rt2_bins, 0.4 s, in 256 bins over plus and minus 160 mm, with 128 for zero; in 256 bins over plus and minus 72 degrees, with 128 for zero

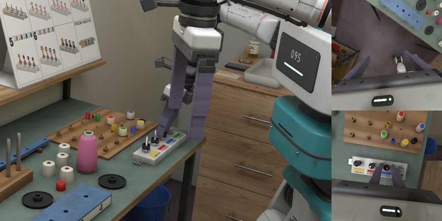R 367 -309 48, 20 -16 -97, -63 -78 0, 32. L 496 290 342, 0 0 -100, 0 -100 0, 128. Camera 775 1157 696, -25 -90 -36, -97 23 11

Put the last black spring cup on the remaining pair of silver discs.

0 128 125 147 129 128 127 192 128 128 128 128 128 128 0
